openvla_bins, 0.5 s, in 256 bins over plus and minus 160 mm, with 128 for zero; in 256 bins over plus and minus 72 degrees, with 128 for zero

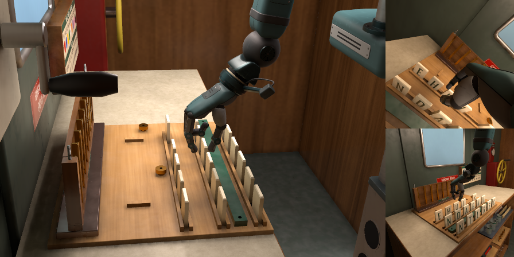R 22 38 1001, -4 92 40, -98 3 -17, 11, tips 15 29 124, 15 65 126, 7 44 74. Base. Camera 597, 3 -90 -43

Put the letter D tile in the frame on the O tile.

143 139 121 126 128 127 29 128 128 128 128 128 128 128 128 128 128 128 128
